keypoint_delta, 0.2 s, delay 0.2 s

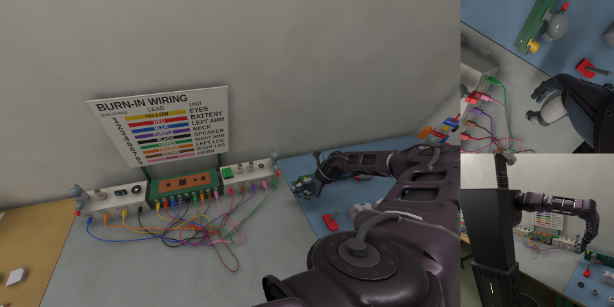R 260 603 368, -87 49 -8, 50 87 -5, 23, tips 13 21 104, 20 57 105, 6 57 105, -8 34 55, -18 33 49. Base. Head -28 46. Camera 714, 0 72 69, 100 0 0

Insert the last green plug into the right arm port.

R499500498498495499503503499t500497500i500503500m500503500r500500499l500500500 B500500500
